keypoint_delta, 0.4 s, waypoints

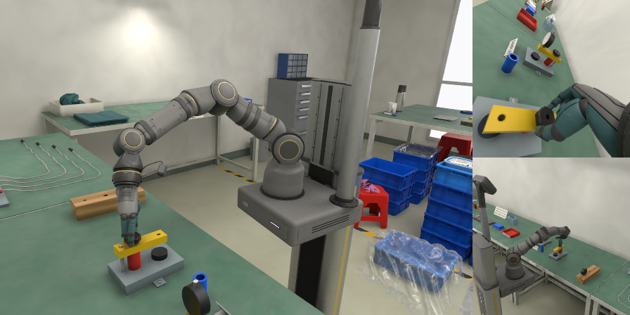R -222 415 650, 0 100 1, 12 1 -99, 21, tips 12 14 104, 13 60 106, 5 36 62. Base. Camera 1324, 1 32 95, 100 -3 0

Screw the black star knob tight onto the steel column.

R499502501522500478479499523t502517497i502484496m501500496 B500500500
